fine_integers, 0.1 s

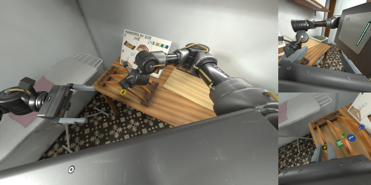R 522 5 166, 57 42 -71, 59 -81 0, 18. L 299 131 347, -20 -97 -12, -98 21 -6, 110. Base. Camera 118 -15 644, 52 -12 -84, -22 -97 0
52165,524,16578,-25677,-8376,-10600,1765,29920,13094,34683,10978,-14404,10462,11000,0,0,0

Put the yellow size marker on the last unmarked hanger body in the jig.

52658,837,16462,-25667,-8367,-10608,0,29921,13080,34684,10979,-14407,10461,11000,-3,-4,-3
